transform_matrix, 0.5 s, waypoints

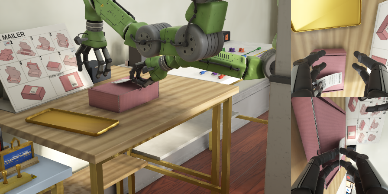R 536 -20 877, 88 0 -47, 47 0 88, 0, tips 18 -5 145, 18 6 145, -18 5 146, -18 -6 145. L 612 130 927, 14 0 -99, 99 1 14, 71, tips 18 44 147, 18 -44 146, -18 -44 146, -18 44 146. Base. Camera -559 1241 1316, 61 -73 -29, -77 -63 -3
right matrix: -0.002 0.466 0.885 0.536 1.000 0.002 0.001 -0.020 -0.002 0.885 -0.466 0.877; gripper: 0.000; thumb: 0.018 -0.005 0.145; index: 0.018 0.006 0.145; middle: -0.018 0.005 0.146; ring: -0.018 -0.006 0.145
left matrix: -0.006 0.990 0.140 0.612 1.000 0.006 0.003 0.130 0.002 0.140 -0.990 0.927; gripper: 0.071; thumb: 0.018 0.044 0.147; index: 0.018 -0.044 0.146; middle: -0.018 -0.044 0.146; ring: -0.018 0.044 0.146
base: 0.000 0.000 0.000

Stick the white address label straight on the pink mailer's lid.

right matrix: -0.003 0.457 0.889 0.536 1.000 0.002 0.003 -0.020 0.000 0.889 -0.457 0.876; thumb: 0.018 0.014 0.134; index: 0.018 -0.020 0.129; middle: -0.018 -0.027 0.125; ring: -0.018 0.022 0.128
left matrix: -0.006 0.990 0.140 0.632 1.000 0.005 0.004 0.061 0.003 0.140 -0.990 0.913; gripper: 0.072; index: 0.018 -0.044 0.147; middle: -0.018 -0.044 0.147
